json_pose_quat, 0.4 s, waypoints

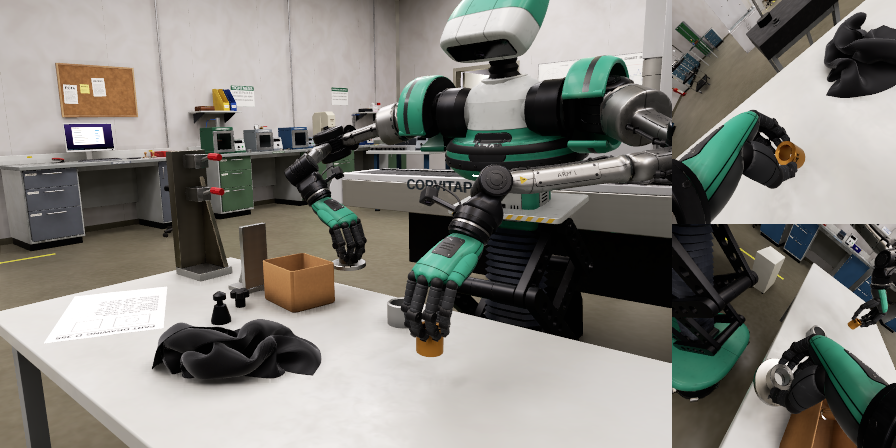R 356 -228 88, -13 0 -99, 0 100 0, 35, tips 15 21 124, 21 72 125, 4 72 126, -12 65 121, -27 67 109. L 608 159 84, -1 -8 -100, -99 10 0, 32, tips 15 -24 124, 21 -71 125, 4 -71 126, -12 -64 122, -28 -66 109. Camera 1218 564 365, -71 -68 -17, -69 72 -3
{"right": {"position": [0.356, -0.228, 0.088], "rotation": [0.066, -0.001, -0.998, 0.002], "gripper": 0.035, "thumb": [0.015, 0.021, 0.124], "index": [0.021, 0.072, 0.125], "middle": [0.004, 0.072, 0.126], "ring": [-0.012, 0.065, 0.121], "little": [-0.027, 0.067, 0.109]}, "left": {"position": [0.608, 0.159, 0.084], "rotation": [0.030, 0.669, -0.742, 0.027], "gripper": 0.032, "thumb": [0.015, -0.024, 0.124], "index": [0.021, -0.071, 0.125], "middle": [0.004, -0.071, 0.126], "ring": [-0.012, -0.064, 0.122], "little": [-0.028, -0.066, 0.109]}}

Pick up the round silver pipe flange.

{"right": {"position": [0.341, -0.279, 0.112], "rotation": [0.067, -0.001, -0.998, 0.002], "gripper": 0.021, "thumb": [0.017, 0.046, 0.117], "index": [0.021, 0.055, 0.121], "middle": [0.004, 0.061, 0.123]}, "left": {"position": [0.535, 0.076, 0.094], "rotation": [0.031, 0.596, -0.802, 0.024], "gripper": 0.018, "thumb": [0.018, -0.052, 0.114], "index": [0.020, -0.051, 0.120], "middle": [0.005, -0.060, 0.122]}}
